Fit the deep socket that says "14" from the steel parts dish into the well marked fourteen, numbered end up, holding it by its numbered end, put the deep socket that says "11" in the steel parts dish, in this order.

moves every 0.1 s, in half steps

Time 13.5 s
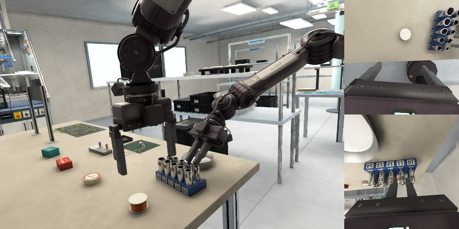C511 R505570396441564451564499423022e617490426 L481547351500600500578500562110e519457287

R493514490
R495508496
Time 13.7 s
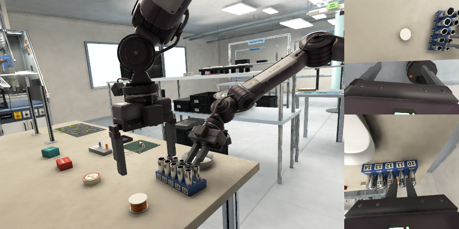C511 R504572395441564451564499423022e616492425 L481547351500600500578500562110e519457287

R500504497
hold
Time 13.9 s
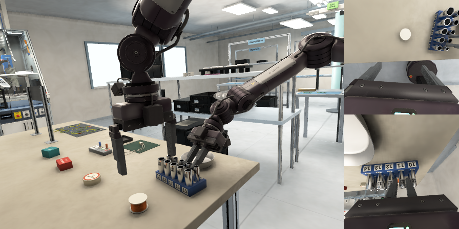C511 R503573395441564451564499423022e615493425 L481547351500600500578500562110e519457287

hold
R503498500500500500478
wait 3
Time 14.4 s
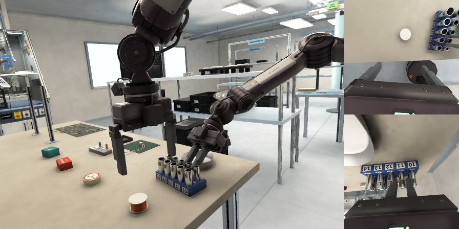C511 R503573395441564451564499423022e615493425 L481547351500600500578500562110e519457287

hold
hold
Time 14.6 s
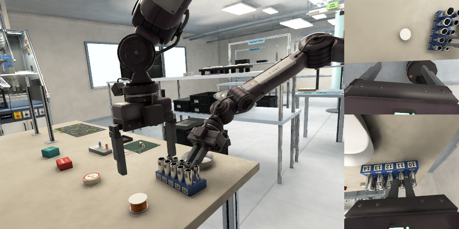C511 R503573395441564451564499423016e615493425 L481547351500600500578500562110e519457287

hold
hold
R503488500
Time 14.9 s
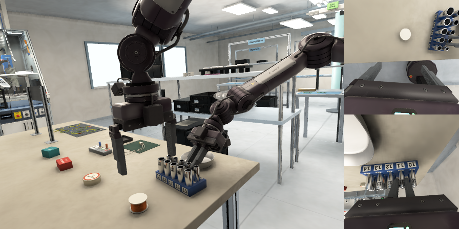C511 R503573395441564451564499423016e615493425 L481547351500600500578500562110e519457287

R503476500
R503466500
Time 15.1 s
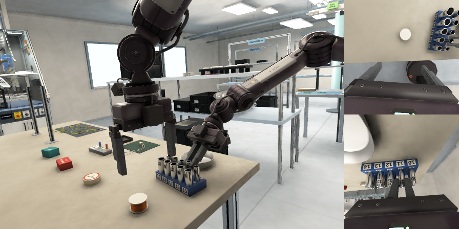C511 R503570395441564451564499423016e616491425 L481547351500600500578500562110e519457287

R503460500500502500500
R504448505495508496500
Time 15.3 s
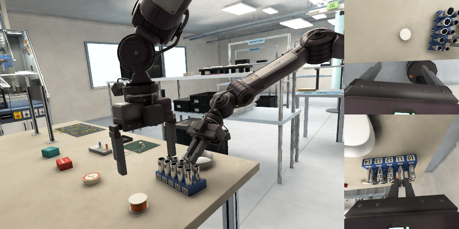C511 R503566395441564451563499423015e617489425 L481547351500600500578500562110e519457287

R504442511487516488500
R505448521470534473500
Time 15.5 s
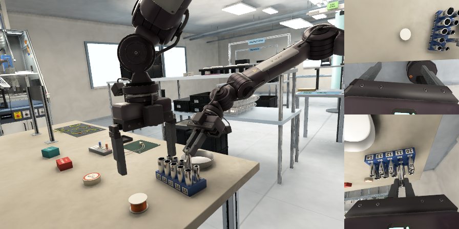C511 R503560396441565452558493419015e619486426 L481547351500600500578500562110e519457287

R506460532455550460500
R508478540449560455500
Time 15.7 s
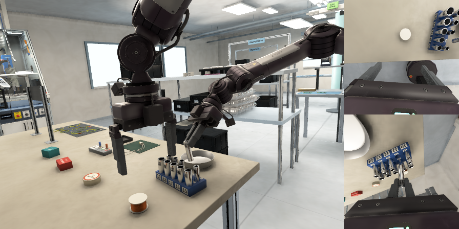C511 R504555400442566452539471413015e620486427 L481547351500600500578500562110e519457287

R509494542448564452500
R514506545448564452500
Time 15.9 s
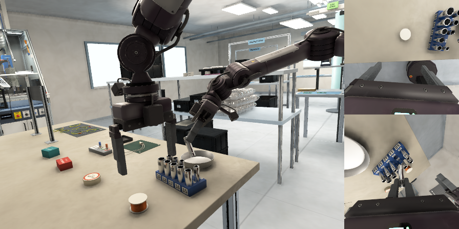C511 R504555405443567453510449415015e621488429 L481547351500600500578500562110e519457287

R516514546450564453500
R517522547452564454500
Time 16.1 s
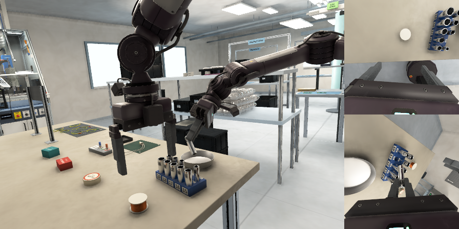C511 R506556410444569454479434428015e622492430 L481547351500600500578500562110e519457287

R519528549452566454500
R520534547452566454500
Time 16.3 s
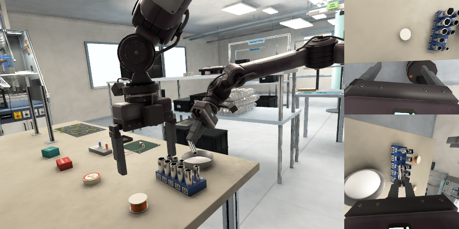C511 R507560416445570455450429450015e622495431 L481547351500600500578500562110e519457287

R521538545453566456500
R522540544453568456500
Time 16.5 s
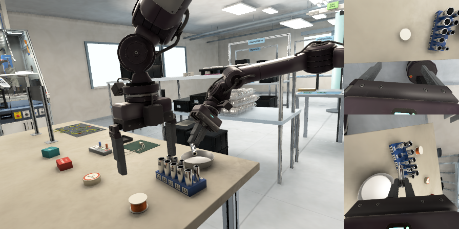C511 R509564421446572456429433479015e622499431 L481547351500600500578500562110e519457287

R523540539452568457500
R522540534454568458500
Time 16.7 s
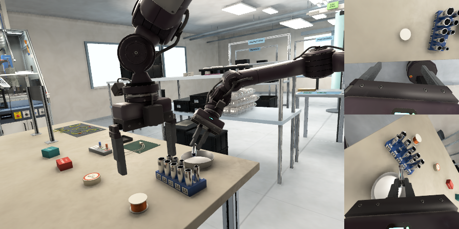C511 R511569426447573457417446511015e622504431 L481547351500600500578500562110e519457287

R522538531456568458500
R519534524461560462500
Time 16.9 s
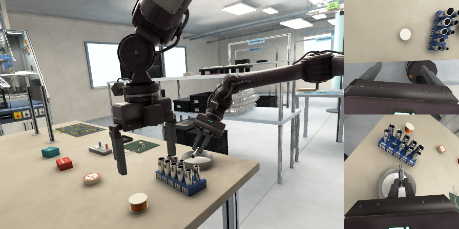C511 R513574429448574458416464541016e621507430 L481547351500600500578500562110e519457287

R517530517465554467500
R515526513472546474500
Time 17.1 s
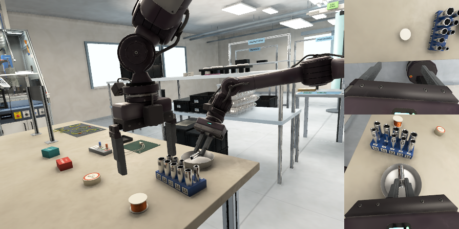C511 R515577432449576459424482562016e620510429 L481547351500600500578500562110e519457287

R512522511478536479500
R510518507485524487500
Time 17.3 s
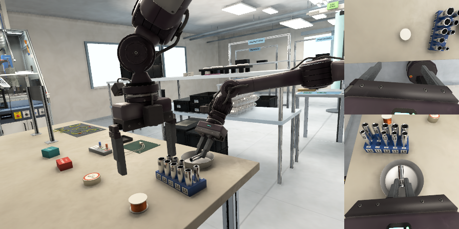C511 R516580433450577460432494574016e619512428 L481547351500600500578500562110e519457287

R508514503490514493500
R507508500495506496500
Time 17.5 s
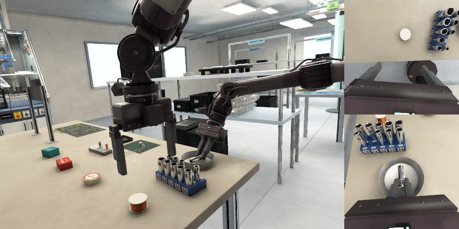C511 R516582434450577460437499578016e618513427 L481547351500600500578500562110e519457287

hold
hold
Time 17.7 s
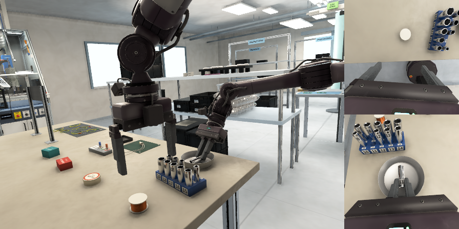C511 R516582434450577460437500578016e617513427 L481547351500600500578500562110e519457287

hold
hold
R507498498
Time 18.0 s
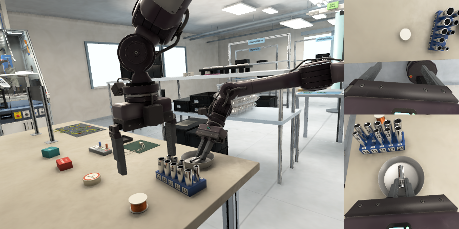C511 R516582434450577460437500578016e617513427 L481547351500600500578500562110e519457287

R508496496
hold
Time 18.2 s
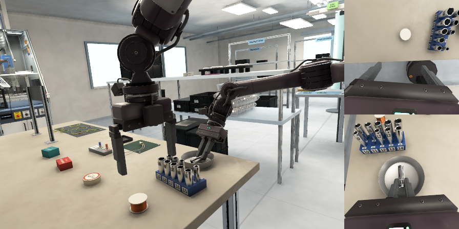C511 R516582434450577460437500578016e618513428 L481547351500600500578500562110e519457287

hold
hold
R504498498500502500515
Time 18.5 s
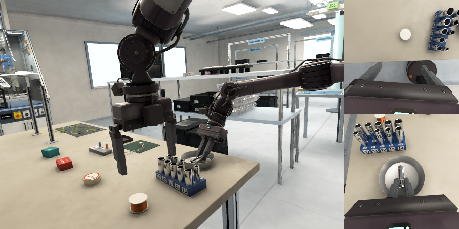C511 R516582434450577460437500578016e618513428 L481547351500600500578500562110e519457287

hold
hold
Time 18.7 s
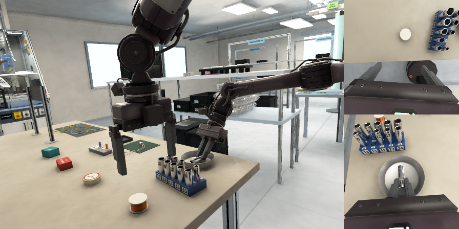C511 R516582434450577460438500578015e619513428 L481547351500600500578500562110e519457287

hold
hold
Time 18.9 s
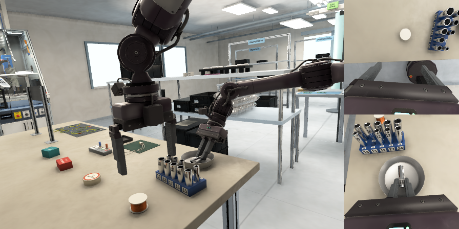C511 R516582434450577460438500578022e619513428 L481547351500600500578500562110e519457287

hold
hold
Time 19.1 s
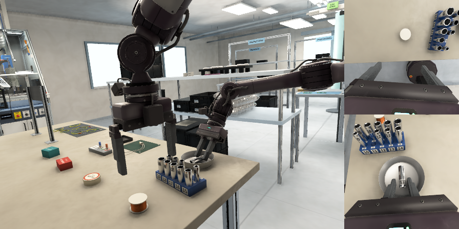C511 R516582434450577460438500578031e619513428 L481547351500600500578500562110e519457287

hold
R506486499
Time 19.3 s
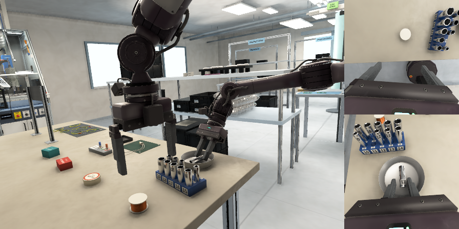C511 R516582434450577460438500578031e619513428 L481547351500600500578500562110e519457287

R507464500
R510438503e511466513
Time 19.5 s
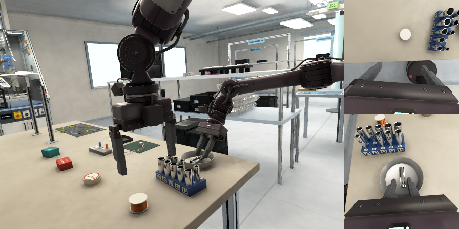C511 R517579434450577460438500578031e620512429 L481547351500600500578500562110e519457287

R516416505
R520406507
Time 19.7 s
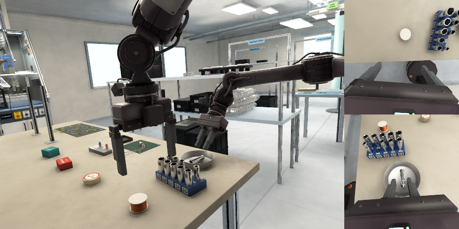C511 R517572435450577460438500578031e623507432 L481547351501600500578500562110e519458287

R517412507
R514440505500498500500
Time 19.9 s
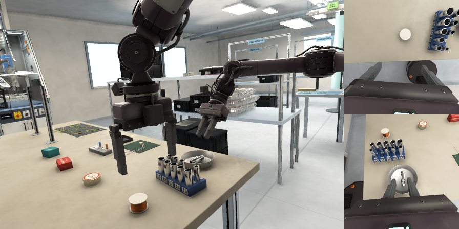C511 R519560436450577461438500579031e624502433 L481547351500600500578500562110e519458287

R507474500
hold
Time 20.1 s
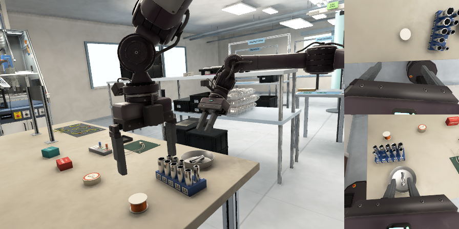C511 R520556436450577460438500578031e624500433 L481547351500600500578500562110e519458287

hold
hold
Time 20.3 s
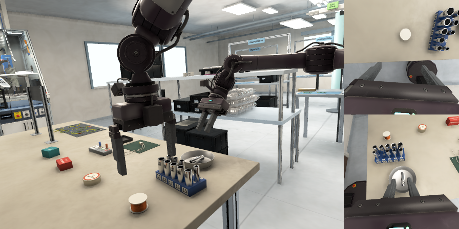C511 R520557436450577460437500578031e624500433 L481547351501600500578500562110e519458287

hold
hold
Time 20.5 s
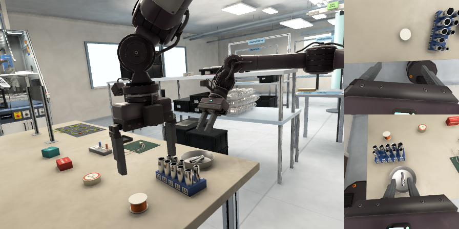C511 R520557436450577460437500578031e624500433 L481547351500600500578500562110e519458287

hold
R504498498
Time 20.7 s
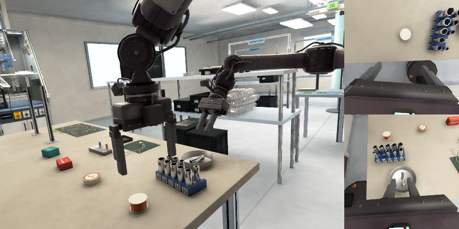C511 R520557436450577460437500578031e624500433 L481547351500600500578500562110e519458287

hold
hold
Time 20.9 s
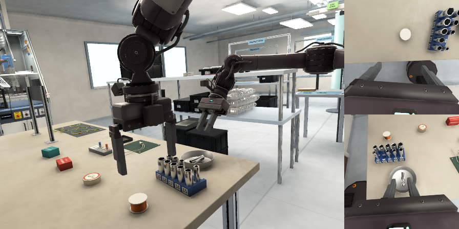C511 R520557436450577460437500578031e624500433 L481547351500600500578500562110e519458287

done
